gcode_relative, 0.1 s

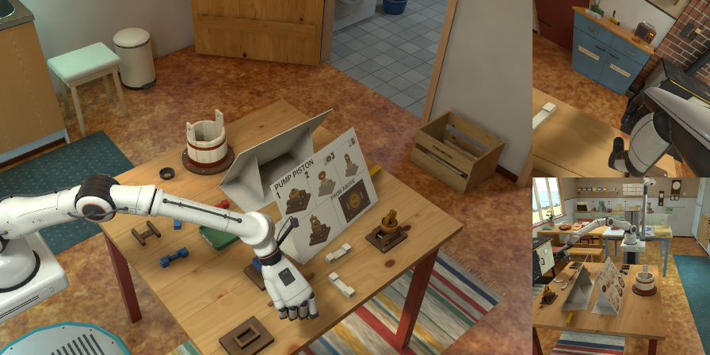R 659 -601 107, 14 4 -99, -5 -100 -5, 18, tips 24 39 154, 25 95 157, 9 62 106, -14 57 94, -30 56 85. Base. Camera 7 -1276 1464, 46 58 -68, 78 -62 0

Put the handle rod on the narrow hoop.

G91 G1 X-0.6 Y17.3 Z-10.8 A1.3 B1.3 C0.7 S17.9
